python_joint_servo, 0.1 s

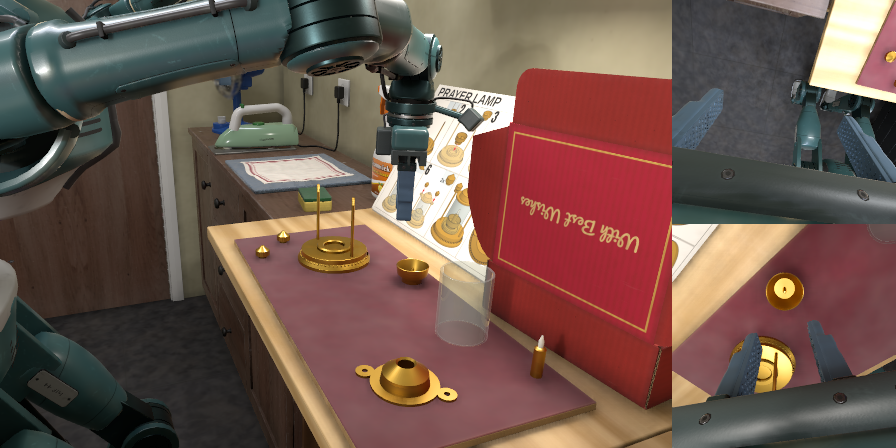R joints 105 22 -110 75 -72 81 -104, 542 -115 126, -1 0 -100, -45 -89 1, 45. L joints 115 70 -84 113 -69 113 -132, 358 323 280, 0 0 -100, 0 -100 0, 110. Torso joints 352. Base. Camera 169 -777 363, 35 87 -33, 93 -37 2
right.servo_j([1.835, 0.382, -1.914, 1.310, -1.261, 1.416, -1.816])
right.gripper.move(0.045)
left.servo_j([2.016, 1.219, -1.469, 1.974, -1.204, 1.977, -2.300])
left.gripper.move(0.110)
torso.move(0.352)
base.move(0.000, 0.000, 0.000)

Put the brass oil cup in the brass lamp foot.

right.servo_j([1.796, 0.384, -1.918, 1.288, -1.288, 1.394, -1.930])
right.gripper.move(0.068)
